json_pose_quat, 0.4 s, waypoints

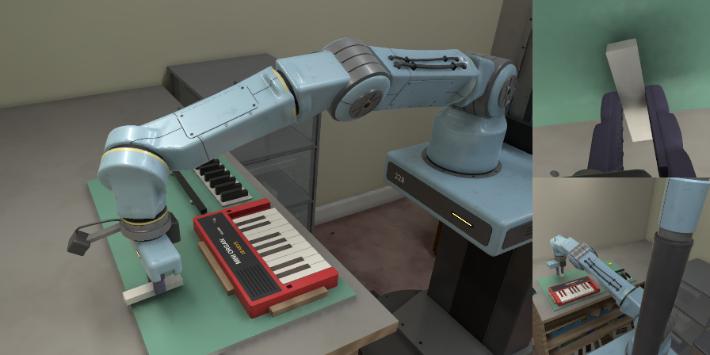R 769 76 41, 0 0 -100, -7 100 0, 17. Base. Camera 855 626 514, -39 -78 -49, -90 44 0
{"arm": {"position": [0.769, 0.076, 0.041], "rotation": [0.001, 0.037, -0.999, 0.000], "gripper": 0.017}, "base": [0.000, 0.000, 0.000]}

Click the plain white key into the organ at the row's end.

{"arm": {"position": [0.747, 0.066, 0.073], "rotation": [0.001, 0.200, -0.980, 0.001], "gripper": 0.000}}
